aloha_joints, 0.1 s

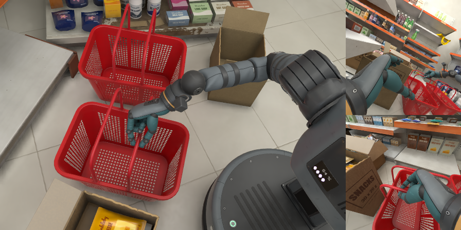R joints -40 31 32 125 -135 46 -135, 340 -333 360, 36 44 -82, 79 -62 1, 1, tips 15 35 124, 16 58 126, 7 44 68, -10 42 61, -22 40 55. L joints -35 43 -3 110 -28 49 120, 269 105 422, -4 -98 -18, -91 12 -40, 96, tips 15 12 123, 21 -106 124, 4 -106 125, -13 -107 122, -28 -104 102. Torso joints 245. Camera 500 -9 1107, -33 -41 -85, -89 44 12
[-0.603, 0.743, -0.057, 1.917, -0.491, 0.860, 2.101, 1.00, 0.015, 0.012, 0.123, 0.021, -0.106, 0.124, 0.004, -0.106, 0.125, -0.013, -0.107, 0.122, -0.028, -0.104, 0.102, -0.705, 0.544, 0.551, 2.185, -2.351, 0.803, -2.352, 0.01, 0.015, 0.035, 0.124, 0.016, 0.058, 0.126, 0.007, 0.044, 0.068, -0.010, 0.042, 0.061, -0.022, 0.040, 0.055, 0.245]

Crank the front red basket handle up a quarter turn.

[-0.603, 0.743, -0.057, 1.917, -0.491, 0.860, 2.101, 1.00, 0.015, 0.012, 0.123, 0.021, -0.106, 0.124, 0.004, -0.106, 0.125, -0.013, -0.107, 0.122, -0.028, -0.104, 0.102, -0.706, 0.551, 0.561, 2.195, -2.347, 0.816, -2.343, 0.04, 0.015, 0.032, 0.124, 0.016, 0.061, 0.126, 0.007, 0.044, 0.068, -0.010, 0.042, 0.061, -0.021, 0.040, 0.055, 0.245]
